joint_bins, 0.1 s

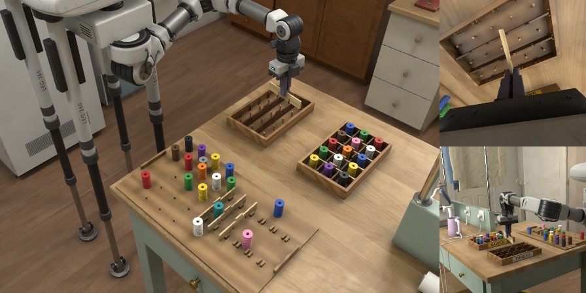R joints -100 107 84 105 72 87 4, 591 337 1024, 7 -1 -100, 19 98 1, 3. Torso joints 642. Base. Camera 1236 -663 1874, -50 53 -69, 73 69 1

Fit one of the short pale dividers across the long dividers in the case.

123 126 131 124 130 126 127 0 128 128 128 128
